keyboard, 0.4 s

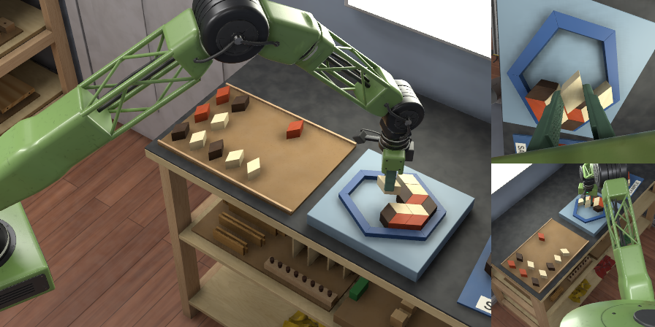R 285 1385 1313, 0 100 0, 14 0 99, 31. Base. Camera 1485, -3 70 71, 100 4 0

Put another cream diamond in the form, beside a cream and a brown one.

> f23 i1 x10
